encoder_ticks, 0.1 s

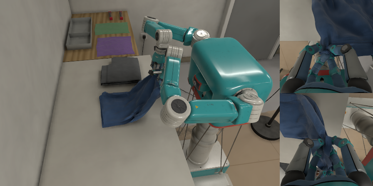R joints 88 51 -51 129 -79 99 140, 335 -126 222, 11 9 -99, -74 67 -2, 2, tips 0 -10 123, 11 0 123, 0 5 123, -13 0 122. L joints 97 27 -57 114 -84 99 65, 324 -5 220, 10 -9 -99, 73 -67 14, 0, tips 0 12 122, 11 0 123, 0 1 109, -3 0 127. Torso joints 365. Base. Camera 566 773 946, -11 -72 -69, -99 15 0
3053,2633,1467,3516,1151,3177,3640,2,0,-10,123,11,0,123,0,5,123,-13,0,122,3155,2360,1394,3343,1087,3171,2785,0,0,12,122,11,0,123,0,1,109,-3,0,127,365,0,0,2048

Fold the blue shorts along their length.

3084,2642,1464,3479,1180,3176,3613,0,0,18,101,-26,0,89,0,-32,86,20,0,93,3189,2381,1388,3313,1124,3156,2755,0,0,-14,102,-27,0,89,0,5,107,43,0,82,365,0,0,2048
